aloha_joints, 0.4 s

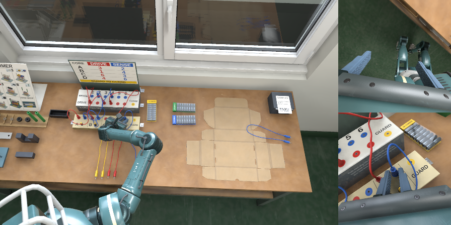R joints 90 44 -118 94 -141 76 -64, 575 -355 803, 51 -54 -67, -73 -68 0, 19. L joints 18 126 25 130 -35 96 -135, 226 271 1116, 0 0 -100, 0 -100 0, 110. Torso joints 316. Base. Camera -117 -360 2196, 42 -16 -89, -34 -94 1
[0.314, 2.207, 0.432, 2.266, -0.605, 1.671, -2.352, 1.00, 1.579, 0.773, -2.068, 1.644, -2.467, 1.334, -1.117, 0.18, 0.316, 0.000, 0.000, 0.000]

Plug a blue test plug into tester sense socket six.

[0.316, 2.205, 0.431, 2.268, -0.606, 1.671, -2.352, 1.00, 1.601, 0.781, -2.060, 1.700, -2.457, 1.377, -1.106, 0.21, 0.316, 0.000, 0.000, 0.000]
